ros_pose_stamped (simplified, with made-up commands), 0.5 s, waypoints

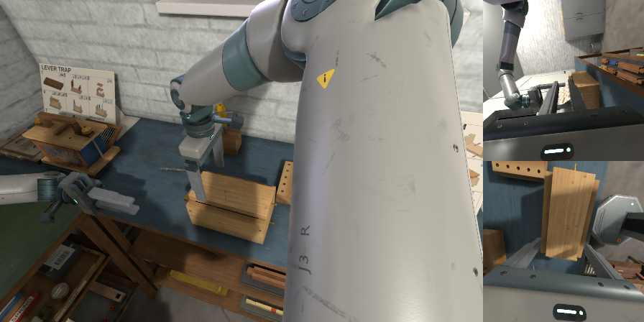R 603 56 150, 1 0 -100, -100 3 -1, 112. L 474 227 137, 2 -100 1, 0 -1 -100, 24. Base. Camera 226 -169 636, 67 24 -70, 30 -95 -4
right_pose: {position: {x: 0.6030, y: 0.0562, z: 0.1499}, orientation: {x: -0.697, y: 0.717, z: -0.002, w: 0.002}}
right_gripper: {position: 0.1124}
left_pose: {position: {x: 0.4740, y: 0.2269, z: 0.1365}, orientation: {x: -0.008, y: 0.705, z: -0.709, w: 0.005}}
left_gripper: {position: 0.0244}
base: {forward: 0.0000, left: 0.0000, turn_left: 0.000}

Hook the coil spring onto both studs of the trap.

right_pose: {position: {x: 0.6031, y: 0.0577, z: 0.1499}, orientation: {x: -0.697, y: 0.717, z: -0.002, w: 0.001}}
left_pose: {position: {x: 0.4739, y: 0.2281, z: 0.1360}, orientation: {x: -0.008, y: 0.706, z: -0.708, w: 0.004}}
base: {forward: -0.0001, left: 0.0744, turn_left: 0.000}
